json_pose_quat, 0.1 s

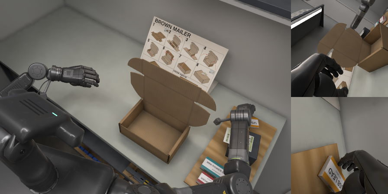R 606 -561 877, 11 -53 -84, 99 16 3, 67, tips 15 6 124, 21 88 126, 4 88 125, -12 88 121, -28 90 109. L 474 146 1037, 43 -47 -77, -3 84 -54, 32, tips 15 -23 124, 21 -70 126, 4 -71 125, -13 -71 121, -27 -73 110. Base. Camera -111 -271 1832, 59 17 -79, 29 -96 1
{"right": {"position": [0.606, -0.561, 0.877], "rotation": [0.221, 0.624, 0.730, -0.172], "gripper": 0.067, "thumb": [0.015, 0.006, 0.124], "index": [0.021, 0.088, 0.126], "middle": [0.004, 0.088, 0.125], "ring": [-0.012, 0.088, 0.121], "little": [-0.028, 0.090, 0.109]}, "left": {"position": [0.474, 0.146, 1.037], "rotation": [0.205, -0.077, 0.938, -0.269], "gripper": 0.032, "thumb": [0.015, -0.023, 0.124], "index": [0.021, -0.070, 0.126], "middle": [0.004, -0.071, 0.125], "ring": [-0.013, -0.071, 0.121], "little": [-0.027, -0.073, 0.110]}, "base": [0.000, 0.000, 0.000]}

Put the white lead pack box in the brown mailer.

{"right": {"position": [0.605, -0.561, 0.877]}, "left": {"little": [-0.027, -0.072, 0.109]}}
